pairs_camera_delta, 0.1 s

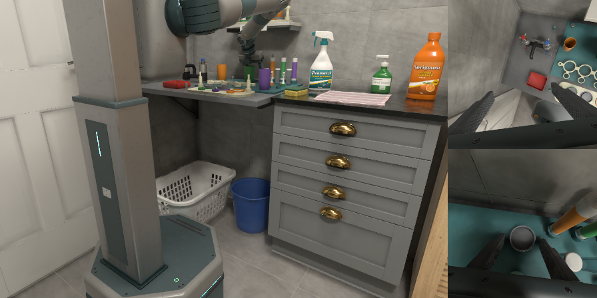R 189 -403 1627, 32 65 69, 81 19 -55, 78. L -231 -771 1395, -20 81 56, 96 28 -7, 128. Base. Camera 1093, -1 -94 -35

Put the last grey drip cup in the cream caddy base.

R: position x=+7 y=-3 z=+9 rotation rx=+0.2 ry=+0.0 rz=-0.1 | L: position x=+0 y=+0 z=+0 | base forward=+0 left=+0 turn_left=+0.0
